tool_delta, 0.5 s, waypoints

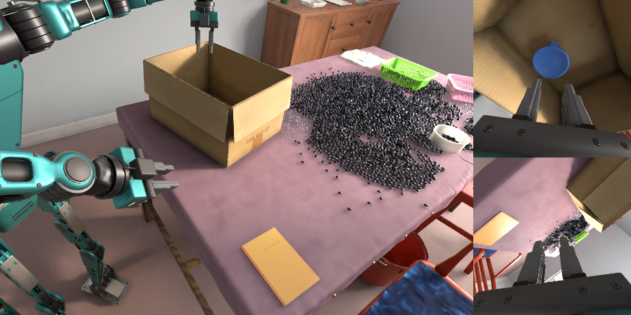R -109 421 399, 52 60 60, -39 -46 80, 26. L -88 392 1025, 2 97 -24, 100 0 6, 34. Camera 688, 5 66 75, 100 -8 0

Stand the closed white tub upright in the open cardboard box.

done
